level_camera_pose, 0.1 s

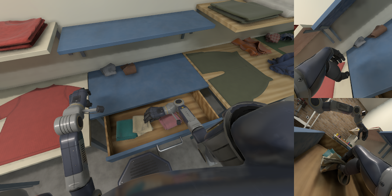R -2 687 277, -63 76 -17, -73 -65 -20, 4, tips 22 33 125, 21 54 127, 8 51 126, -13 47 121, -28 49 109. L -317 498 329, -14 89 44, 26 47 -84, 41, tips 15 -19 125, 21 -74 125, 4 -75 125, -12 -75 122, -28 -77 110. Base. Head -18 56. Camera 1431, 0 83 56, 100 0 0
R499672319437576483427435480004t500500500i500500500m500500500r500500500l500500500 L421625332486589544526547416041t500500500i500500500m500500500r500500500l500500500 B500500500 E500500

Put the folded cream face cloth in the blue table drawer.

R501673320439577483426437479000t499542478i498474487m496488493r500501500 Lt500501500 E501500
